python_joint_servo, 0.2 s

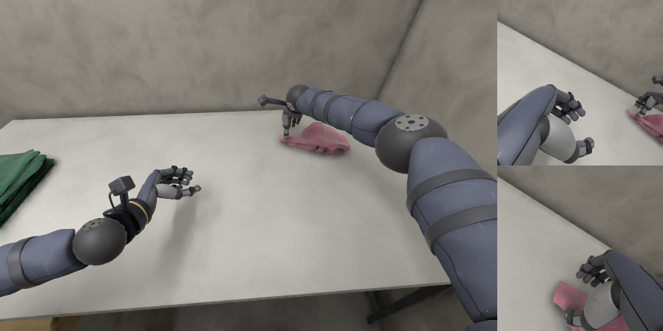R joints 90 9 -112 38 78 -46 49, 794 -141 851, 5 -1 -100, 99 -13 5, 50, tips 15 15 124, 21 80 125, 4 80 125, -13 80 122, -27 82 109. L joints 39 68 -65 141 -5 -53 150, 479 141 922, 48 -77 -42, -85 -53 0, 35, tips 15 -22 124, 21 -72 125, 4 -73 125, -12 -73 122, -28 -75 110. Torso joints 611. Base. Head 0 45. Camera 132 0 1325, 71 0 -71, 0 -100 0
right.servo_j([1.576, 0.156, -1.963, 0.656, 1.364, -0.807, 0.861])
right.gripper.move(0.050)
right.move_thumb(0.015, 0.015, 0.124)
right.move_index(0.021, 0.080, 0.125)
right.move_middle(0.004, 0.080, 0.125)
right.move_ring(-0.013, 0.080, 0.122)
right.move_little(-0.027, 0.082, 0.109)
left.servo_j([0.673, 1.180, -1.131, 2.456, -0.094, -0.928, 2.619])
left.gripper.move(0.035)
left.move_thumb(0.015, -0.022, 0.124)
left.move_index(0.021, -0.072, 0.125)
left.move_middle(0.004, -0.073, 0.125)
left.move_ring(-0.012, -0.073, 0.122)
left.move_little(-0.028, -0.075, 0.110)
torso.move(0.611)
base.move(0.000, 0.000, 0.000)
head.move(-0.001, 0.785)

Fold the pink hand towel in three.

right.servo_j([1.560, 0.143, -1.958, 0.627, 1.367, -0.804, 0.849])
right.move_thumb(0.015, 0.014, 0.124)
right.move_middle(0.004, 0.079, 0.125)
left.servo_j([0.673, 1.180, -1.131, 2.455, -0.095, -0.927, 2.619])
left.gripper.move(0.036)
left.move_middle(0.004, -0.072, 0.125)
